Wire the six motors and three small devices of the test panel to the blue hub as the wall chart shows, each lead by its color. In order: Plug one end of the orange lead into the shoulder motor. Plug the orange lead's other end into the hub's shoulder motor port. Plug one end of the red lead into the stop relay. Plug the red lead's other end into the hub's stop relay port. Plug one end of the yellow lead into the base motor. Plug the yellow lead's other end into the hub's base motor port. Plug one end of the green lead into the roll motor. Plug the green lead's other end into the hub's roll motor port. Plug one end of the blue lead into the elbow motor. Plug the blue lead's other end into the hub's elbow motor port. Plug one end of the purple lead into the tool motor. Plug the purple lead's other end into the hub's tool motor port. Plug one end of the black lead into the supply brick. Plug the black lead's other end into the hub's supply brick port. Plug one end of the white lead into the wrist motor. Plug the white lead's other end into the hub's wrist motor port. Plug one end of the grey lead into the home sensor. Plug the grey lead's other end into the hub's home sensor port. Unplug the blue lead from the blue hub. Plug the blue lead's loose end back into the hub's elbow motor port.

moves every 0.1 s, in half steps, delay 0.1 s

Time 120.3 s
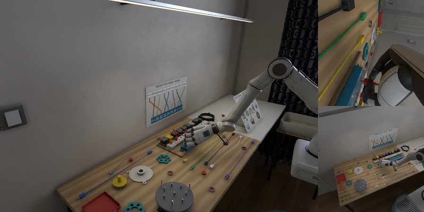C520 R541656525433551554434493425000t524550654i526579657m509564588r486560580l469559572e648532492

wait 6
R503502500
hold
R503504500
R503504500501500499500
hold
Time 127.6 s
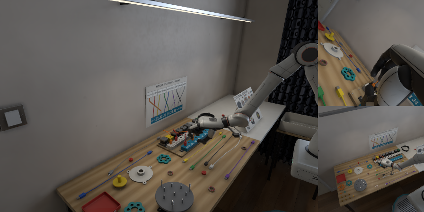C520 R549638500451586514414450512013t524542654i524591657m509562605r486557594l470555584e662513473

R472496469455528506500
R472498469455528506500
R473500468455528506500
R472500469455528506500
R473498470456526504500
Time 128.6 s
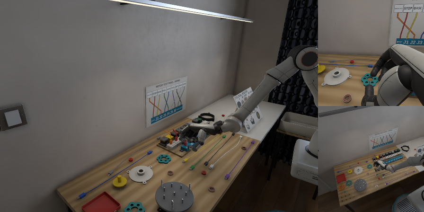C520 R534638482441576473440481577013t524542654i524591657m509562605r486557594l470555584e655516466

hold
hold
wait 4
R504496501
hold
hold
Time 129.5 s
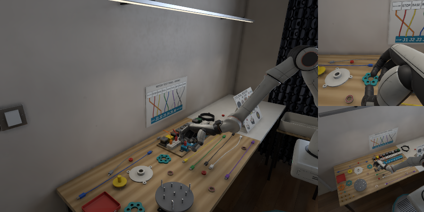C520 R534638481441575472441483579013t524542654i524591657m509562605r486557594l470555584e655516465

R503498500
B499499500
B495492500
B488479500
B481465500
B477457500
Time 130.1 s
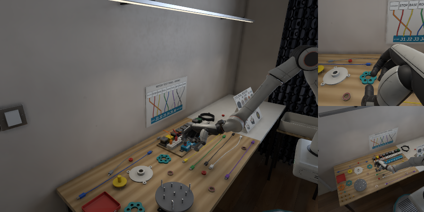C520 R540638484441576472441483579013t524542654i524591657m509562605r486557594l470555584e659516467

B476456500
B478460500
B484471499
B491485499
hold
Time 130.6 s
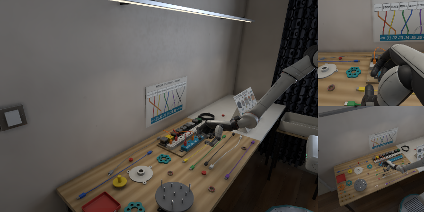C520 R561638494440575472441483579013t524542654i524591657m509562605r486557594l470555584e681516477

hold
hold
hold
R490516507
R475538514
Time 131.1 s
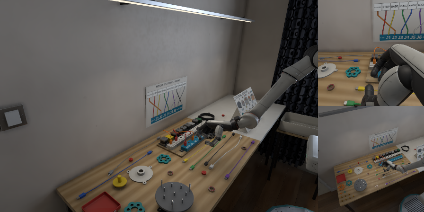C520 R561638494440575472441483579013t524542654i524591657m509562605r486557594l470555584e682516477

R456564521
R448574527500502500500
R451574527
R460560523
R473542516
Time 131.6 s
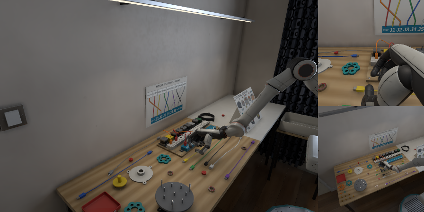C520 R548657500441576472441484579013t524542654i524591657m509562605r486557594l470555584e667531482

R484526510
R494510506
R500500503
hold
hold
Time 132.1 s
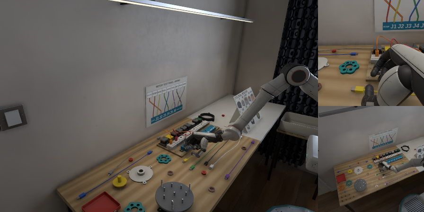C520 R544662502441576472441483579013t524542654i524591657m509562605r486557594l470555584e662538484

hold
hold
R491502489499502501500
R480506477
R477514472501502501500
R480518477
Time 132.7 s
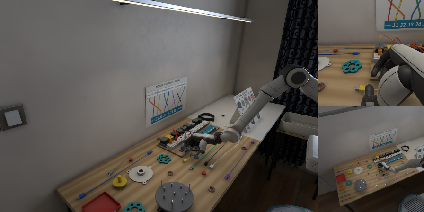C520 R542663499440575472442483580013t524542654i524591657m509562605r486557594l470555584e661539482

R490526484
R496526496
R503522500
R503514500
R503506500
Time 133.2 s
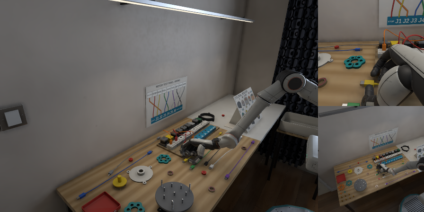C520 R539670496440575473443482580013t524543654i524591657m509562605r486557594l470555584e657545480

hold
hold
Rt500502500i501497500
Rt500504500i501495500
Rt500504500i501495500
Rt499504500i500495500
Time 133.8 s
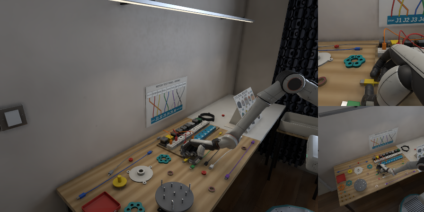C520 R539671496440575473443483580009t525545655i525587657m509562605r486557594l470555584e657546480

Ri500495500
Rt499503500i500495500
Rt500503500i501494500
Rt501504500i501494500
Rt501502499i501496498r500500499
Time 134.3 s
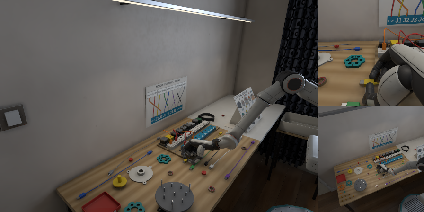C520 R539671496440575473443482580002t524548655i526582658m509562605r486557594l470555584e657546480

Rt501508496i501491495m500500496r500501497l501501497
Rt501513493i502487492m500499495r500500496l501501496
Rt502515493i503486492r500500496
R503498500t501513494i502488493m500500495r500500496l501501496
R503490500t501509496i501492496m500500495r500500496
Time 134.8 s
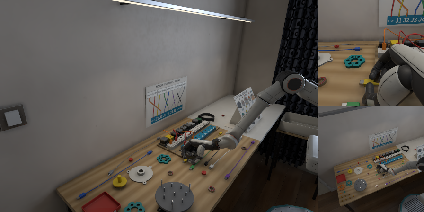C520 R539671496440575473443482580001t524548655i527580657m509561601r486557589l470556580e657546480

R501478499t501508497i501493497m500500496r500501496l500501497
R500468500m500500496r500501496l500501497
R501466501m500500496r500501496l500501497
R501478501m500500496r499501496l500501497
Rm500501496r499501497l500501497
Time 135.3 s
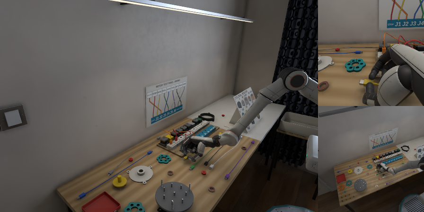C520 R539665496439575474443482580001t524549655i526580657m509561593r486558583l470558575e659542480

R503498500
Rm500502498r500502498
R503494500
R508486500500496500500
R514474500499490499500
